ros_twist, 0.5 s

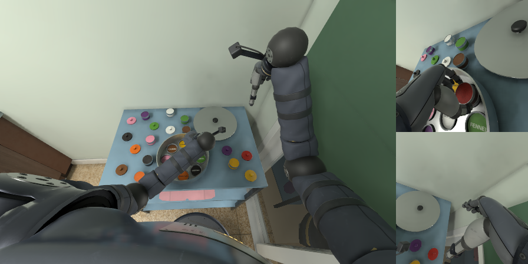R 574 -54 372, 0 0 -100, 100 0 0, 96, tips 15 -12 123, 21 106 124, 4 106 125, -13 107 122, -28 104 102. L 489 141 41, 0 0 -100, -64 -77 0, 29, tips 15 -16 124, 15 -75 125, 6 -45 63, -10 -43 56, -22 -41 51. Base. Camera 120 20 719, 55 15 -82, 27 -96 0

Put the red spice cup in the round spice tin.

right_twist: {linear: {x: 0.000, y: 0.000, z: 0.000}, angular: {x: 0.00, y: 0.00, z: 0.00}}
right_gripper: {position: 0.096}
right_thumb: {thumb_x: 0.000, thumb_y: 0.000, thumb_z: 0.000}
right_index: {index_x: 0.000, index_y: 0.000, index_z: 0.000}
right_middle: {middle_x: 0.000, middle_y: 0.000, middle_z: 0.000}
right_ring: {ring_x: 0.000, ring_y: 0.000, ring_z: 0.000}
right_little: {little_x: 0.000, little_y: 0.000, little_z: 0.000}
left_twist: {linear: {x: 0.000, y: 0.000, z: -0.008}, angular: {x: 0.00, y: 0.00, z: 0.00}}
left_gripper: {position: 0.034}
left_thumb: {thumb_x: -0.001, thumb_y: 0.032, thumb_z: 0.004}
left_index: {index_x: -0.003, index_y: -0.034, index_z: 0.005}
left_middle: {middle_x: 0.000, middle_y: 0.000, middle_z: 0.000}
left_ring: {ring_x: 0.000, ring_y: 0.000, ring_z: 0.000}
left_little: {little_x: 0.000, little_y: 0.000, little_z: 0.000}
cmd_vel: {linear: {x: 0.000, y: 0.000}, angular: {z: 0.000}}
